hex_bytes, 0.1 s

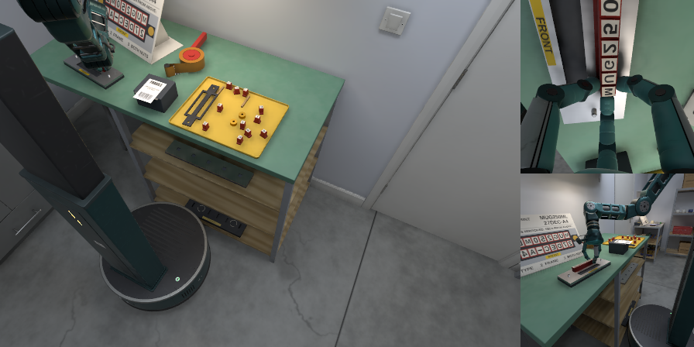R -604 896 1127, 7 99 11, 89 -11 43, 17, tips 0 -19 153, 17 10 153, -10 6 150. Base. Camera 1836, 4 82 56, 100 -5 0

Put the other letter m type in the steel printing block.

800800800800800800DAD8007ED7FF81D8098037EE80F7FF800800800
